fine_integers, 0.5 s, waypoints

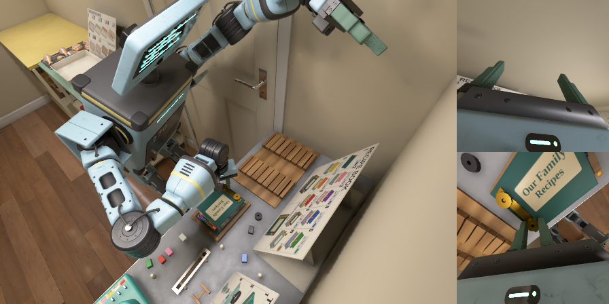R 416 -113 65, 0 0 -100, -76 -65 -1, 22. L 734 4 587, 77 -54 -34, -32 -78 54, 110. Base. Camera 711 -473 811, -36 53 -77, 89 44 -12
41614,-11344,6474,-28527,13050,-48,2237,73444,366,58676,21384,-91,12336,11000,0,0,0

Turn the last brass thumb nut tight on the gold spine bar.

41564,-11400,6490,-24263,19900,-71,3543,73414,264,58616,21385,-88,12333,11000,-40,31,-3
